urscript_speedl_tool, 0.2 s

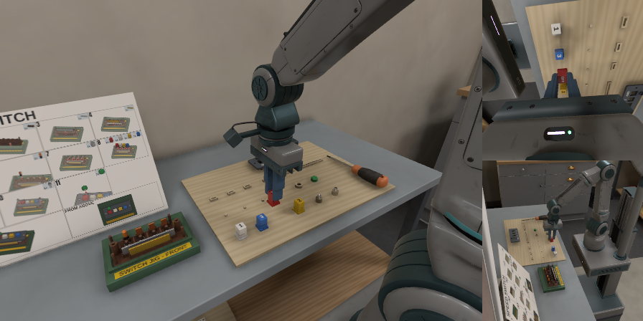R 56 329 441, 0 100 0, -48 0 87, 17. Camera 1270, -2 49 87, 100 4 0

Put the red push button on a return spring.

speedl(in_tool([0.196, 0.045, -0.046, 0.02, -0.03, 0.00]), a=5)
rq_move(255)
